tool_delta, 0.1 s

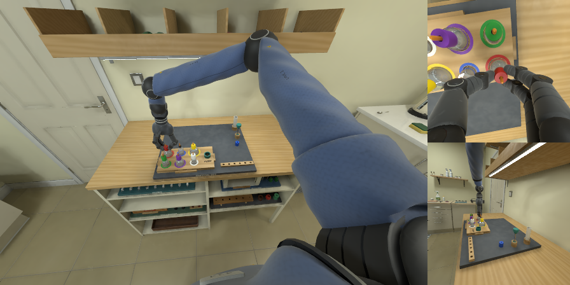R -277 575 612, -8 100 1, -99 -8 12, 13, tips 0 -18 175, 15 19 177, -15 16 177. Base. Head -20 41. Camera 673, 0 66 75, 100 0 0

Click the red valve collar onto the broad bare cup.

R501500506500500500487t500513495i500489496m500489496
